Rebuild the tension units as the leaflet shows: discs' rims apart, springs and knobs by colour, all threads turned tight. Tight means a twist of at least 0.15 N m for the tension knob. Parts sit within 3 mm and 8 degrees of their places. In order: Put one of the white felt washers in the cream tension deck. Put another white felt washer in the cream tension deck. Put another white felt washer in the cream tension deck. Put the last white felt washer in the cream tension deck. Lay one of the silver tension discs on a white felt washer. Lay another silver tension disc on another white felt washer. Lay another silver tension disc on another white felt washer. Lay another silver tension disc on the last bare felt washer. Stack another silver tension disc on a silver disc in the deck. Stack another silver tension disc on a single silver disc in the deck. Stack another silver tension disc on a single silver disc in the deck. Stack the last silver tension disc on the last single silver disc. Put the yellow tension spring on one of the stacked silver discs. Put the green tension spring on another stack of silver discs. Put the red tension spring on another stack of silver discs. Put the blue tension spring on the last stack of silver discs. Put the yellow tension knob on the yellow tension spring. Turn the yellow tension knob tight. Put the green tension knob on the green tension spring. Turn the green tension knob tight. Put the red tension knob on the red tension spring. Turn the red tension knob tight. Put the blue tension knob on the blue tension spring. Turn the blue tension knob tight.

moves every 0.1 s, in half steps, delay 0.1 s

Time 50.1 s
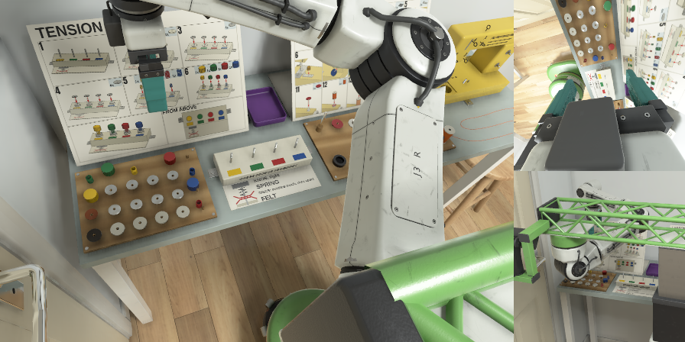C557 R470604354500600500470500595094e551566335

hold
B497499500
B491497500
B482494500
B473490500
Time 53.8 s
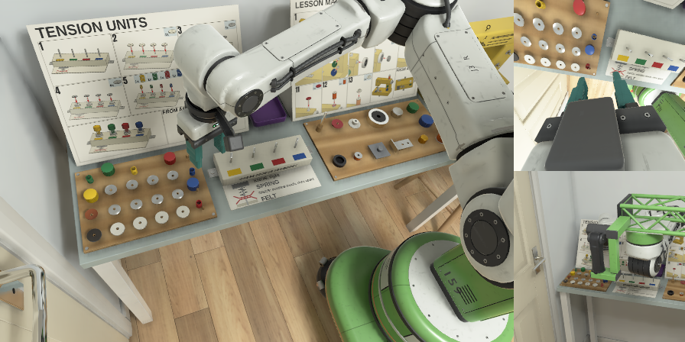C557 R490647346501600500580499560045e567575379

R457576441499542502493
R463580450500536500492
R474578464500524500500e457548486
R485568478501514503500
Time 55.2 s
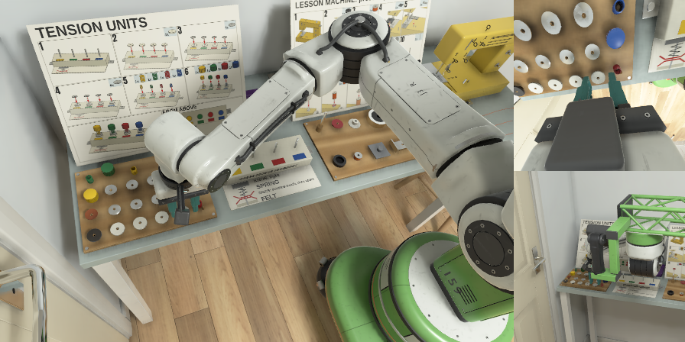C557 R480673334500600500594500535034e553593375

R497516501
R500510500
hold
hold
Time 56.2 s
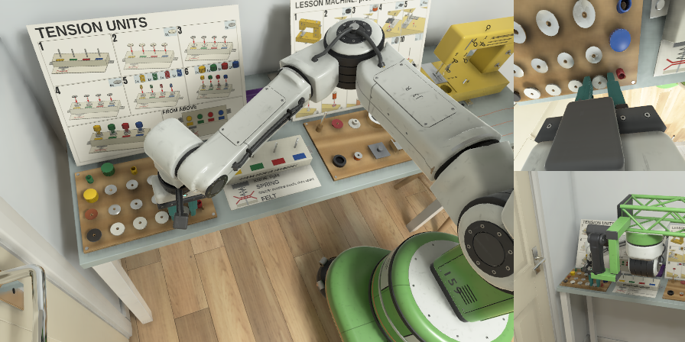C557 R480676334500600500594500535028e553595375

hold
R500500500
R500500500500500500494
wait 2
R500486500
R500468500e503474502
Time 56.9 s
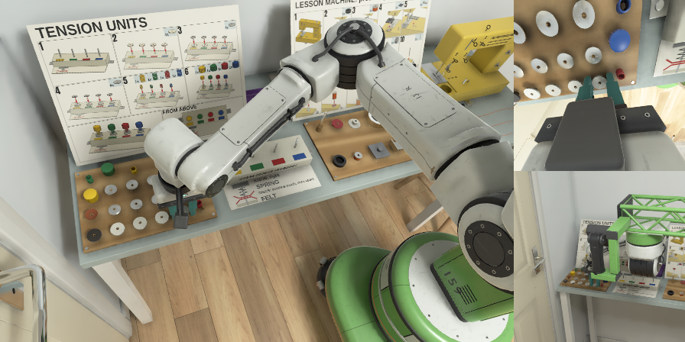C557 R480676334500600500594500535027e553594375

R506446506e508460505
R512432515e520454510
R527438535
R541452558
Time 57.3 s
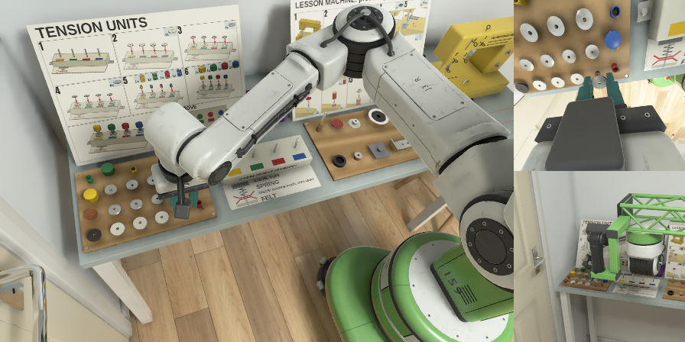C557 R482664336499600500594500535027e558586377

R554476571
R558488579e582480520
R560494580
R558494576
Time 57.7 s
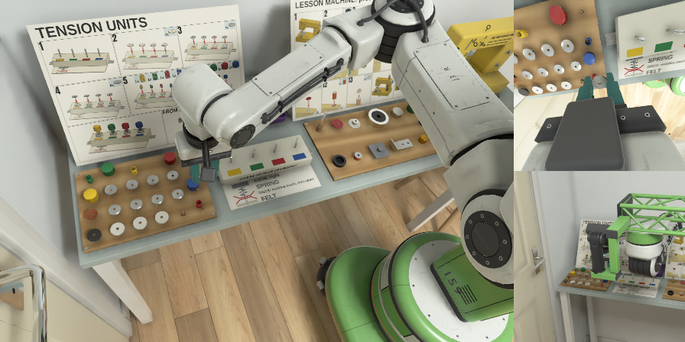C557 R493659352500600500594500535027e575582382

R550498566
R540508552
R524514533
R512516515
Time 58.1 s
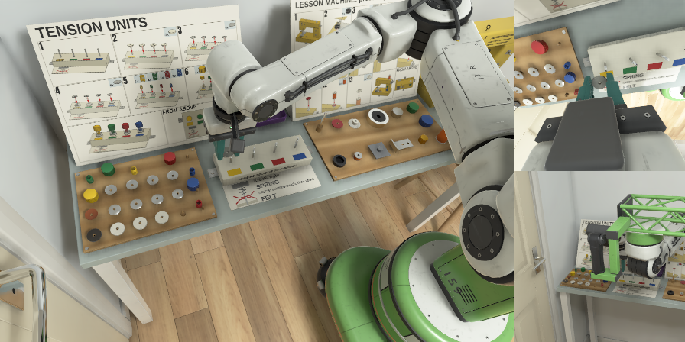C557 R503659365500600500594500535027e586582383

R504510505
hold
R500500500
hold
hold
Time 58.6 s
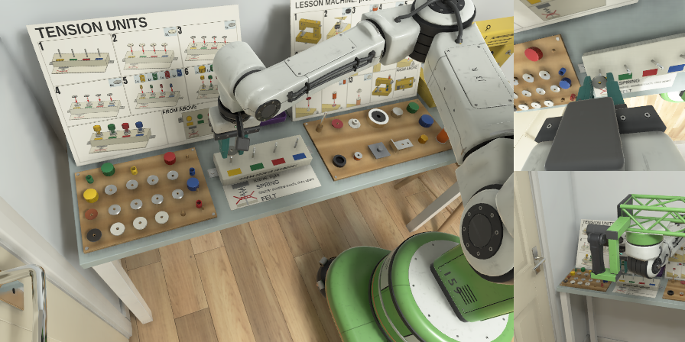C557 R504661366500600500594500535027e586583383

R500508500
R502518501
R502524501e497506501
R500526500e497508501
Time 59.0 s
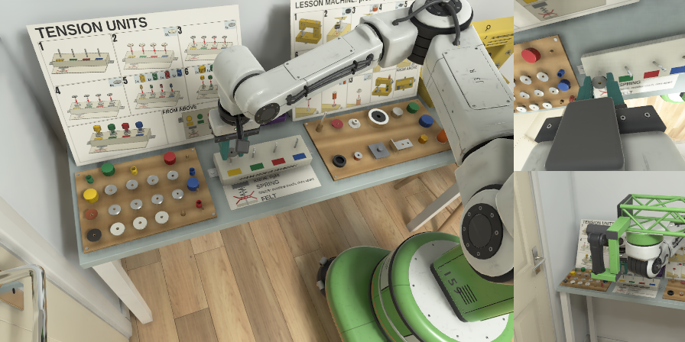C557 R504664366500600500594500535027e586584383

R500530500
R500530500
R500524500
R500518500500500500510
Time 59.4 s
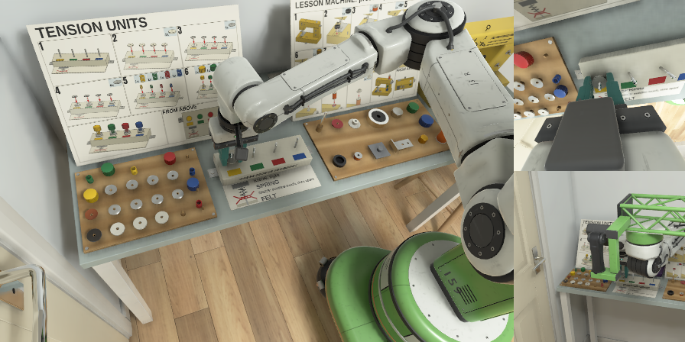C557 R504671366500600500594500535027e585588383

R500510500500498500507
hold
R500500500500500500500
hold
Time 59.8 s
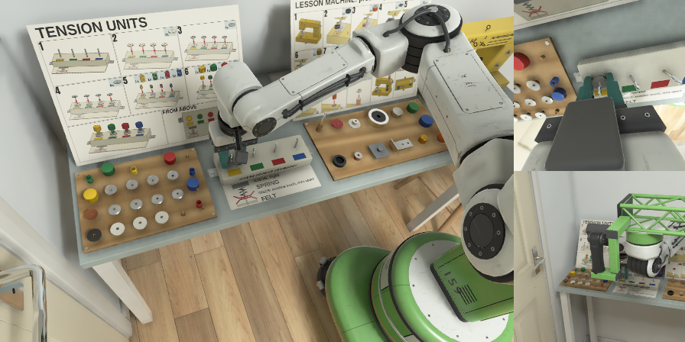C557 R504672366500600500594500535027e585589383

hold
hold
hold
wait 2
R500486500
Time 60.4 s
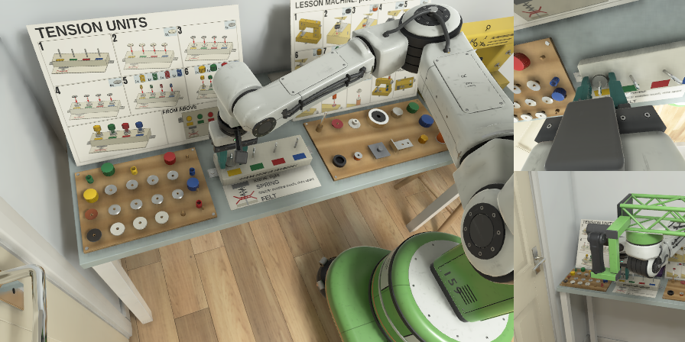C557 R504672366500600500594500535034e585589383

R500472500
R498452499
R494442494
R483452482
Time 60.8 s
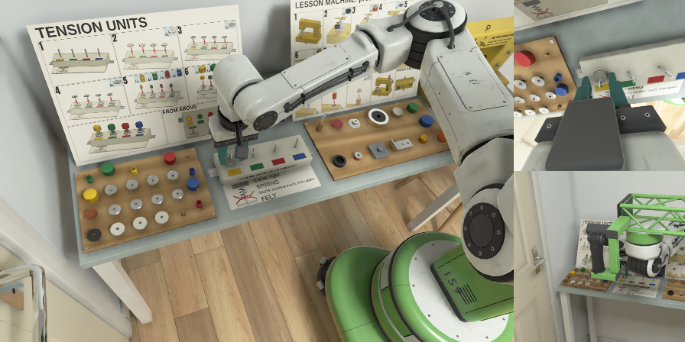C557 R504664366500600500594500535034e586584383

R468472465e462482496
R451490447e439494494
R437498435e421504489
R432502429e413506484
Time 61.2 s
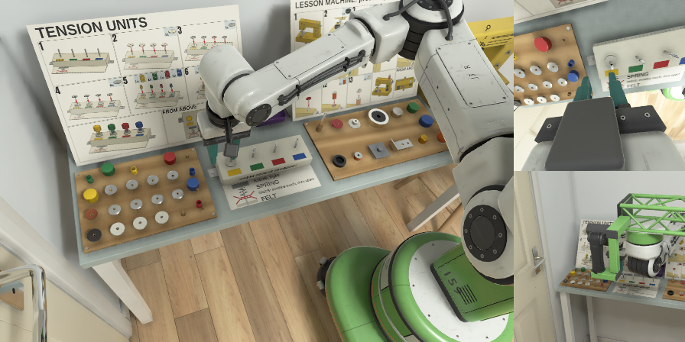C557 R496659357500600500594500535034e574583381

R433504427
R434504428
R433504430
R437514432e420514469
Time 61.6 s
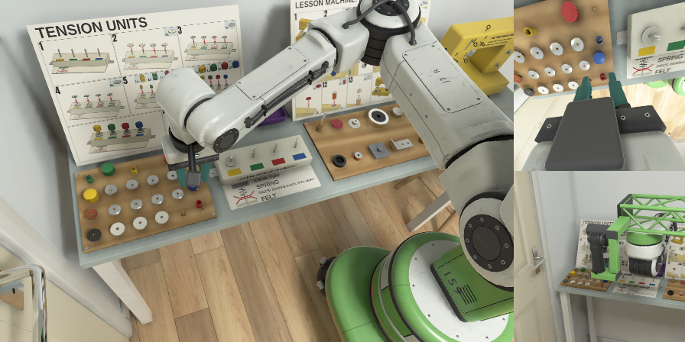C557 R481660342500600500594500535034e555585376

R442526438e426518466
R459540457e448526473
R476546475
R489536491
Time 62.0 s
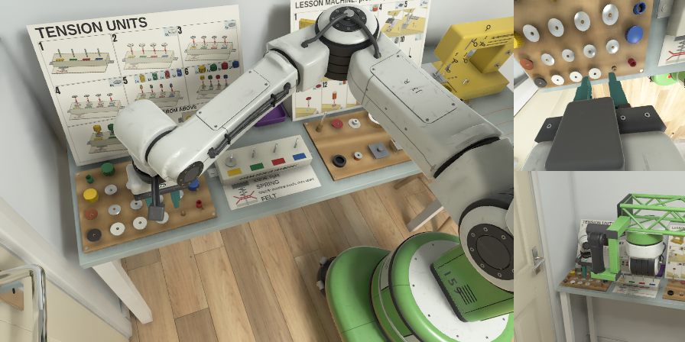C557 R470667330501600500594499535034e543590370

R496524495
R501512498
hold
hold
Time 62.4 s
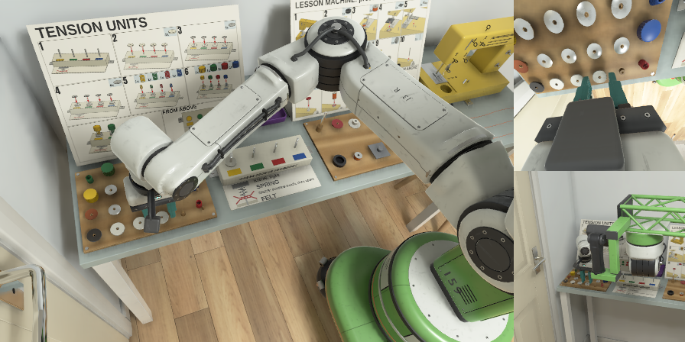C557 R470672329500600500594500535034e543593370

hold
hold
R499508502
R499518502
R500522500
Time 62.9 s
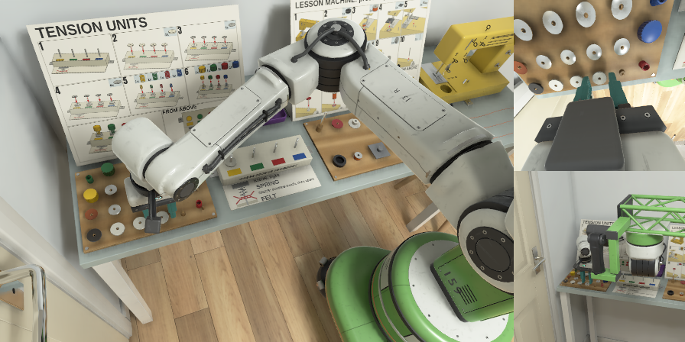C557 R469674330500600500594500535034e543594370

R500516500
R499508502
hold
hold
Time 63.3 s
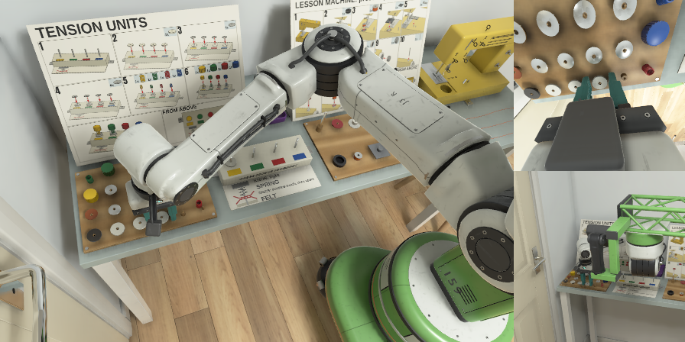C557 R469676330500600500594500535034e543596370

R501500498500500500493
hold
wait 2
R502498501500500500494
hold
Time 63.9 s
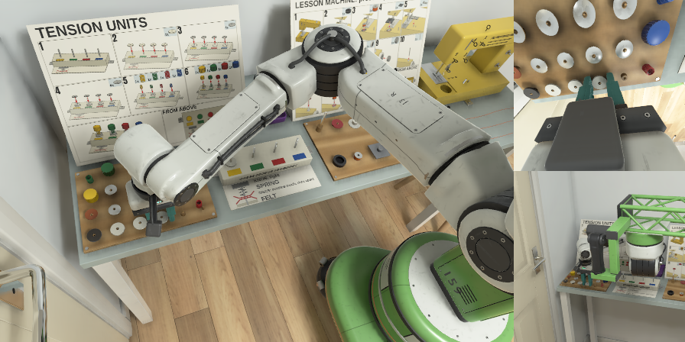C557 R469676330500600500594500535028e543596370

hold
R500500500500500500494
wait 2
R500486500
R500468500e499474502
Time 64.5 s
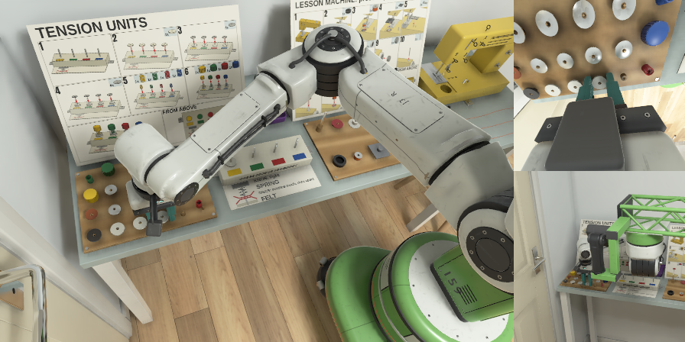C557 R470675330500600500594500535027e543595370

R506444506
R516430513
R535438530
R555456548
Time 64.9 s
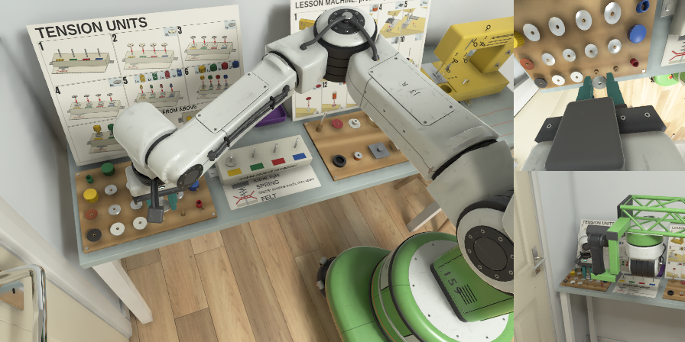C557 R473662333500600500594500535027e548587373

R569476559e580476535
R575490564e587480531
R576496566e590488527
R579498566e595494524
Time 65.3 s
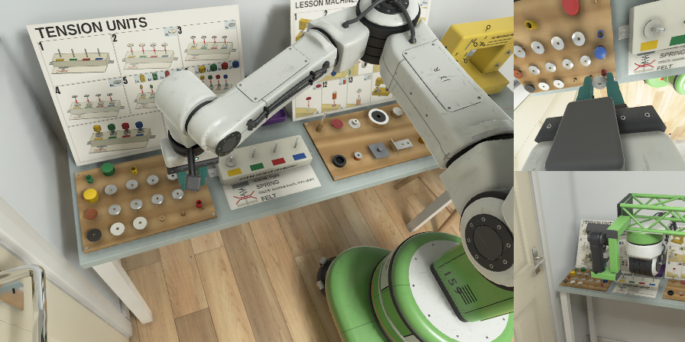C557 R489659347500600500594500535027e567583380

R578492568e592484517
R579498566e591490511
R576496566e589486506
R573496564
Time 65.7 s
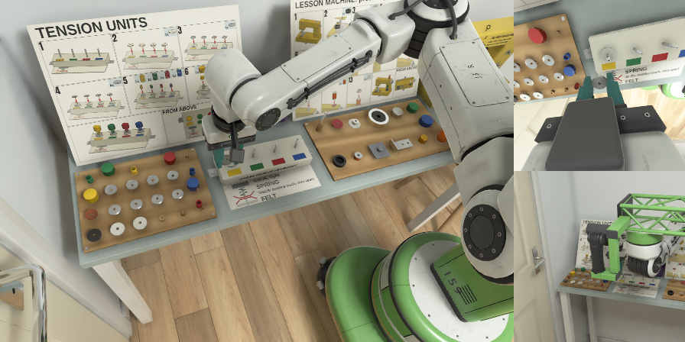C557 R505658361500600500594500535027e587580383

R565502554
R551508543
R530514527
R514516512
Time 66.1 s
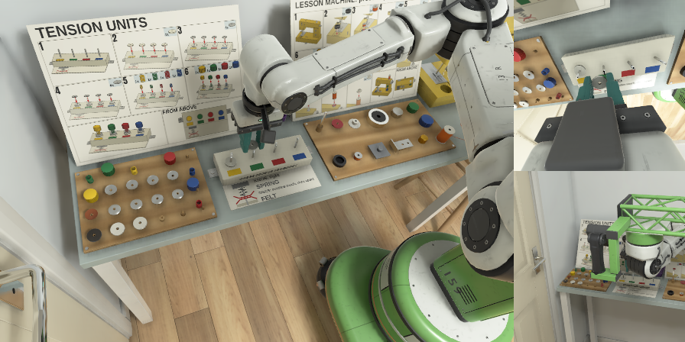C557 R516660371500600500594500535027e599581382

R505512503
hold
hold
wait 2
R500508500
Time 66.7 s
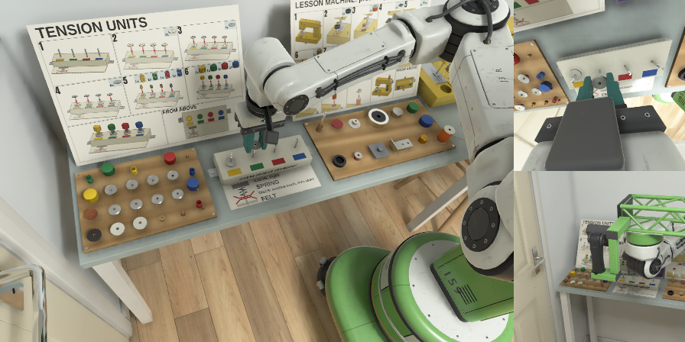C557 R517661371500600500594500535027e600582382

R500518500
R500524500
R502526501
R500532500
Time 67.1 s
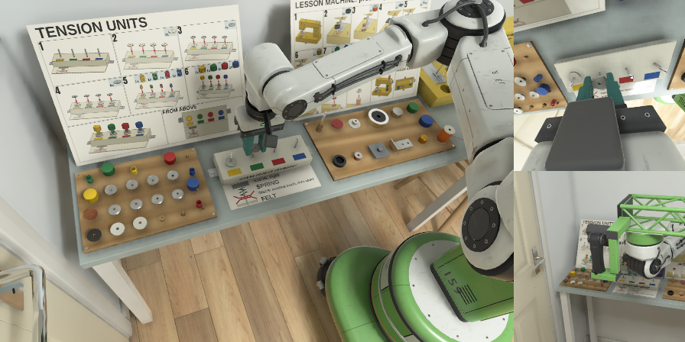C557 R517666371500600500594500535027e600585383

R500528500e499514502
R500524500e494510501
R500518500500500500510
R501512498500500500507
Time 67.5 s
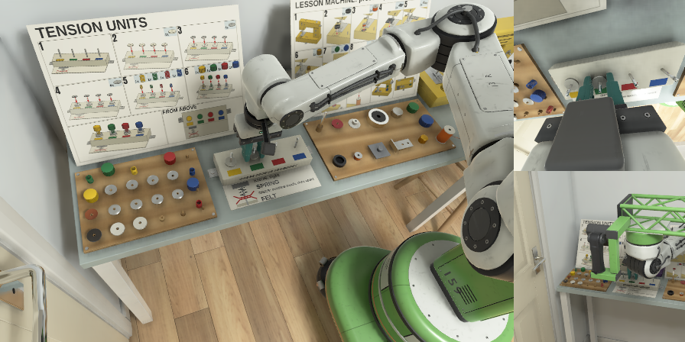C557 R517671371500600500594500535027e599588383

hold
hold
hold
hold
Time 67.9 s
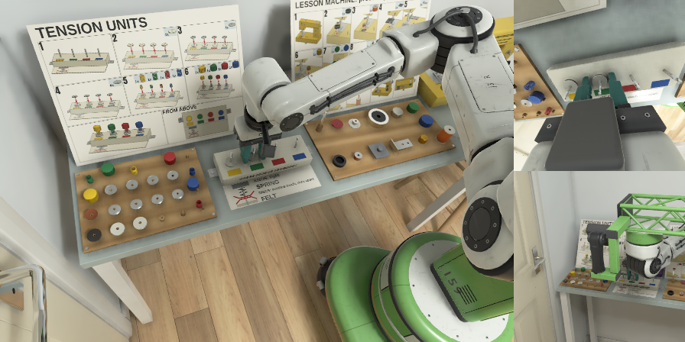C557 R517672371500600500594500535034e599588383

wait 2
R500484500
R500466500
R497446498
R489438491
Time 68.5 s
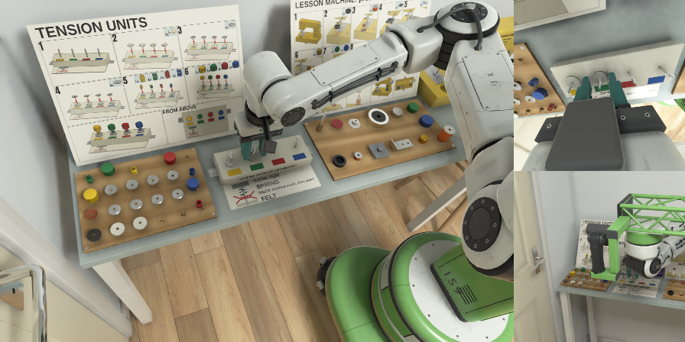C557 R517665371500600500594500535034e599584383

R467454474e466472501
R445480457e438486503
R426496445e413500501
R417500436e404510497
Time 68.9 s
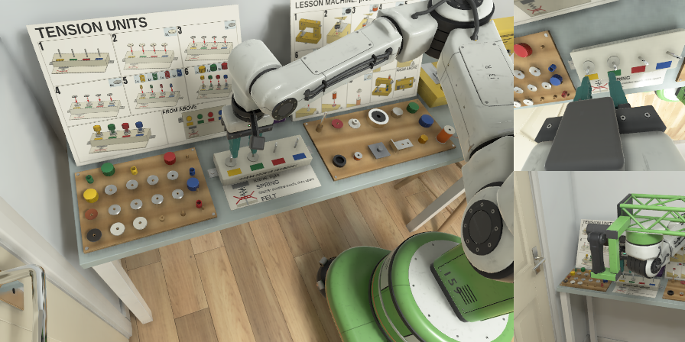C557 R506659363500600500594500535034e588581383

R413502431e398512491
R413502431e402510486
R412502433e397512478
R412502433e402512471
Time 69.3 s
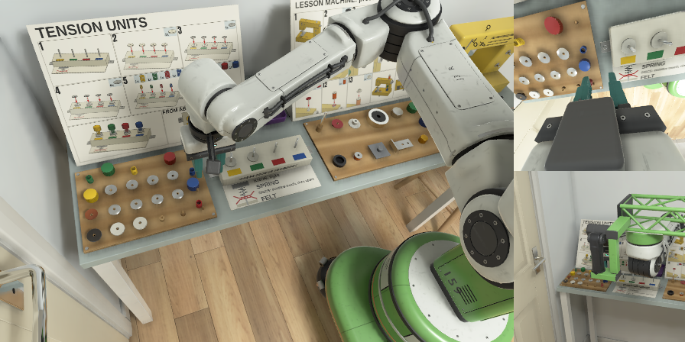C557 R487660348501600500594499535034e565583380

R413502431e402512467
R413502431e405512459
R414506434e407514456
R422520437e414520453
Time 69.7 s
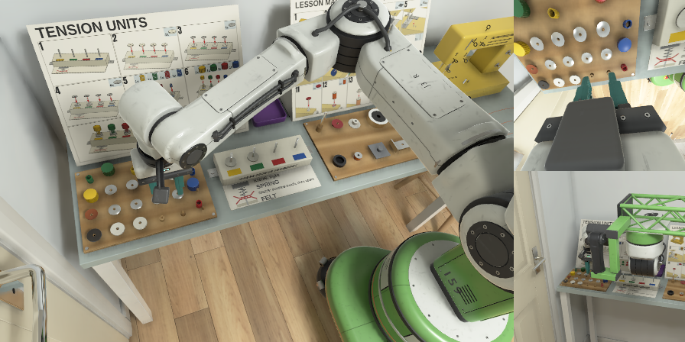C557 R469661333501600500594499535034e544587371

R438532452
R460552469
R480544487
R493530496
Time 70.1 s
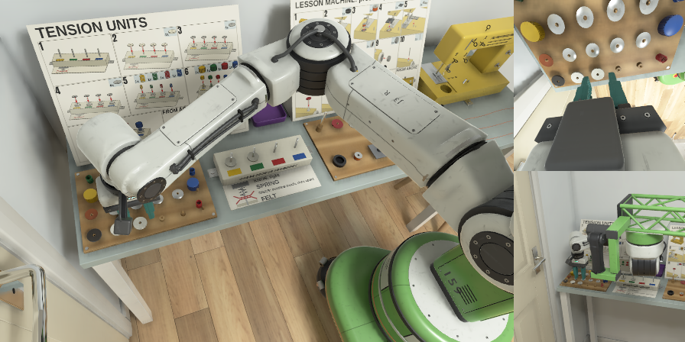C557 R459669326501600500594499535034e534592364

R500516500
hold
hold
hold
hold
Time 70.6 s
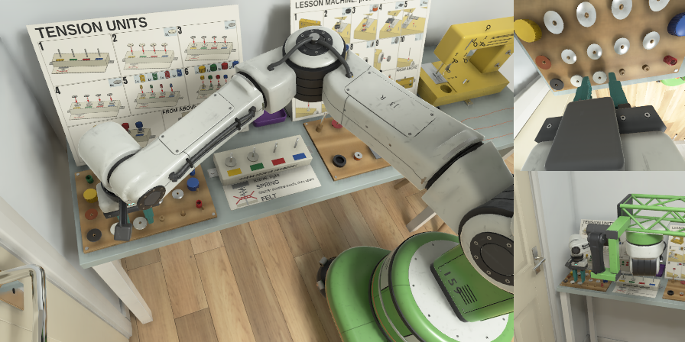C557 R459672326500600500594500535034e534594364

hold
R500508500
R502518501
R502522501
R500516500
R500510500
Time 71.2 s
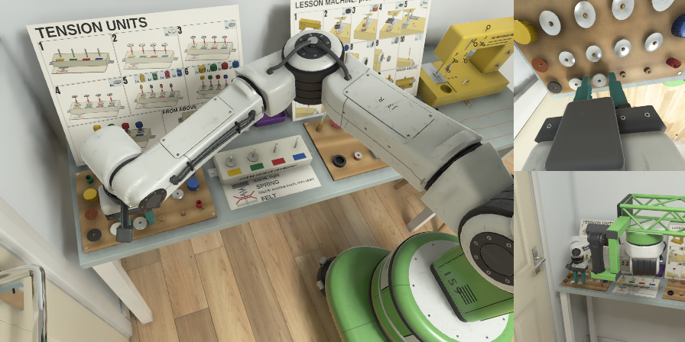C557 R459675326500600500594500535034e534596363

hold
hold
R500498500500500500493
hold
hold
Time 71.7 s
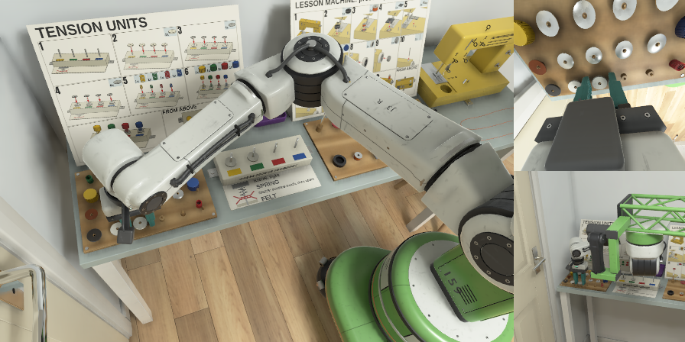C557 R459676326500600500594500535034e534596363

hold
R501500498500500500493
hold
hold
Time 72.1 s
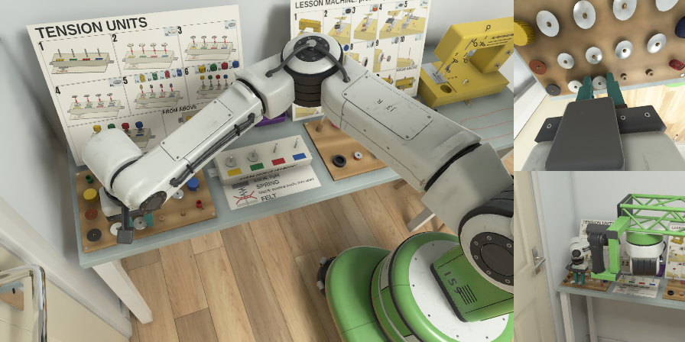C557 R459676326500600500594500535027e534596363

hold
R500486500
R502468501e504476505
R508444505e508460510
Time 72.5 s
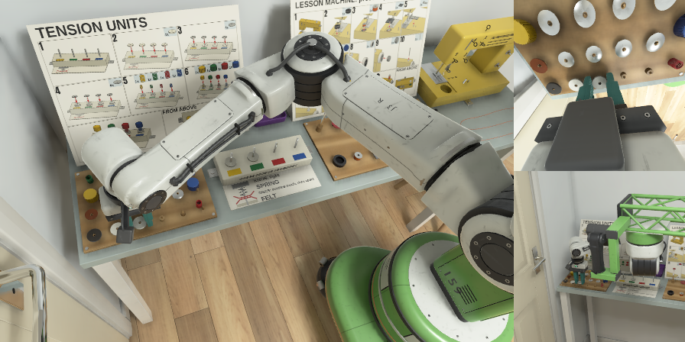C557 R459673326500600500594500535027e534594364

R517428514
R541438529
R561458542
R576480552e580474545
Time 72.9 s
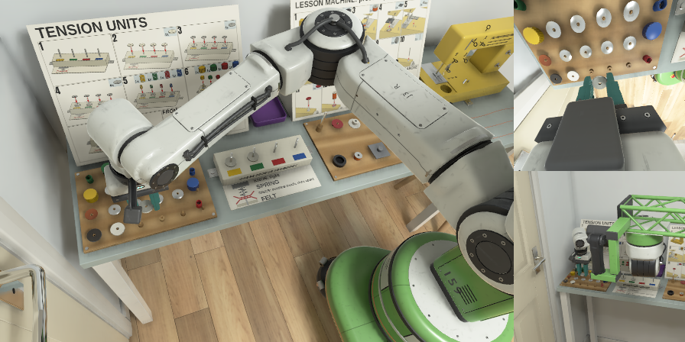C557 R467660332500600500594500535027e543587370

R583490556
R587496561
R587498561
R586498559e594488528
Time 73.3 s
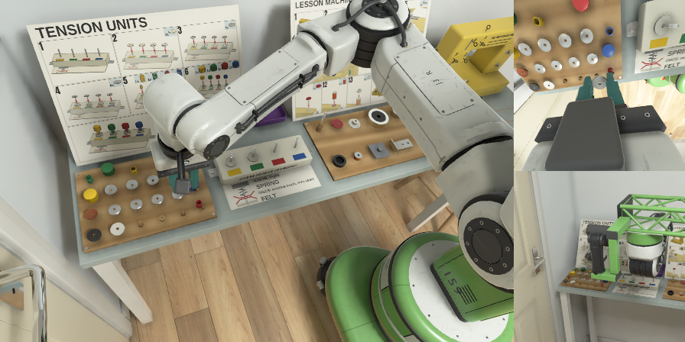C557 R485659344500600500594500535027e563584379

R586498559e596484522
R585498560e599484517
R585496560
R586496559
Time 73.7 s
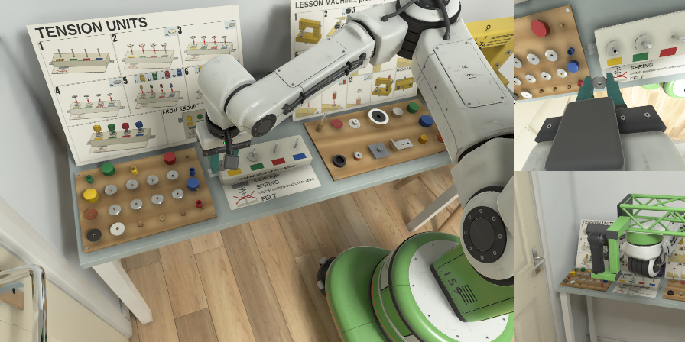C557 R504658357500600500594500535027e584581383

R586496559
R584496557e597488494
R582498558e589486489
R570504550e575488487
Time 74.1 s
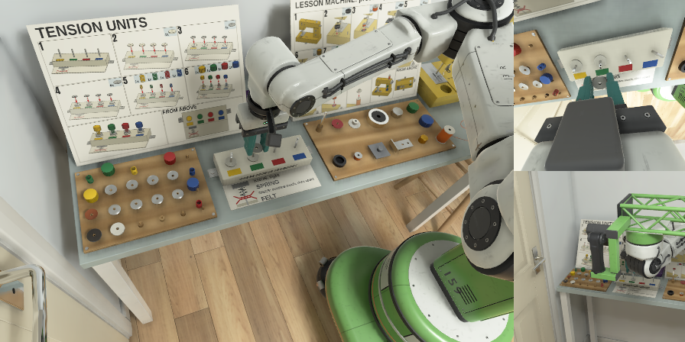C557 R522658370500600500594500535027e605579382

R556508539
R535512523
R517516511
R505512503
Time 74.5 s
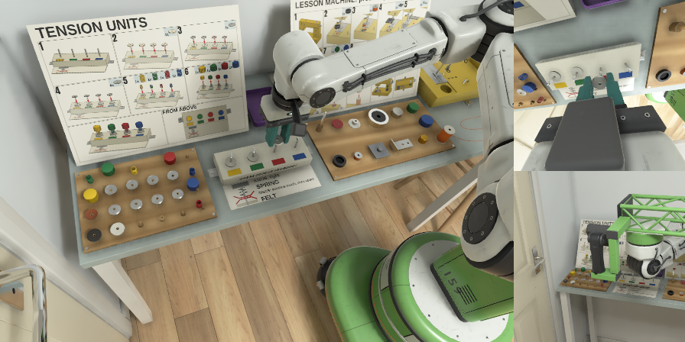C557 R530661376500600500594500535027e613579380

hold
hold
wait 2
R499508502
R499518504
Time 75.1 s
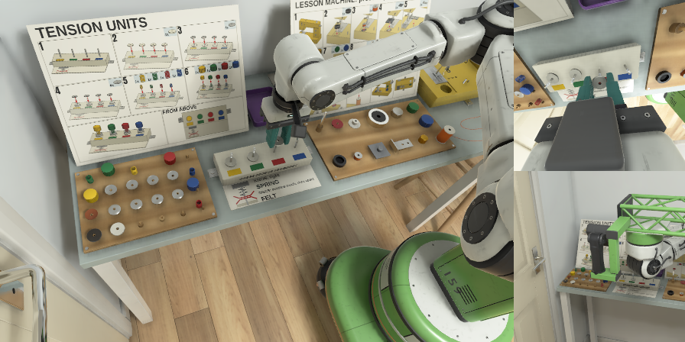C557 R530662376500600500594500535027e613580380

R501526503
R500528500
R500528500
R500528500
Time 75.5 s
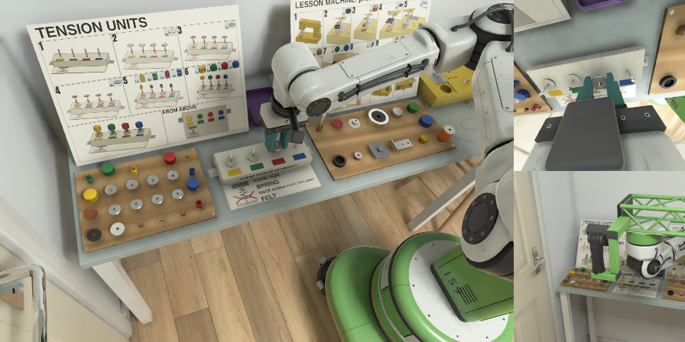C557 R530668376501600500594500535027e613584380

R500524500
R500520500500500500510
R500510500502500501507
hold
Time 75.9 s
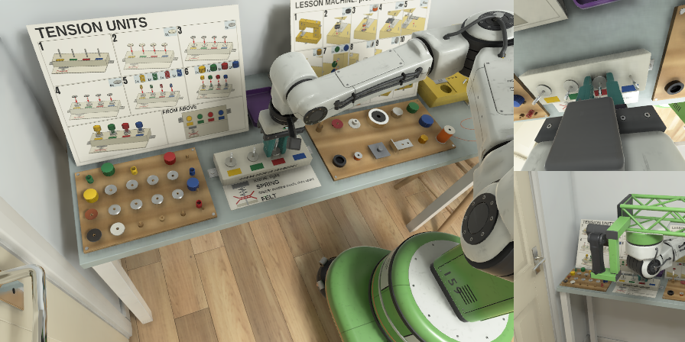C557 R530672376500600500594500535027e612588380

hold
hold
hold
hold
